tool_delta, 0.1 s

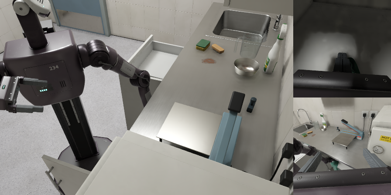R -368 516 565, 92 34 19, 18 5 -98, 110. L 194 1245 818, 74 57 -35, -42 0 -91, 0. Camera 1788, -3 69 72, 100 4 0

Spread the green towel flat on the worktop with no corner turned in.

R500501499500500500500 L473498462500496500501
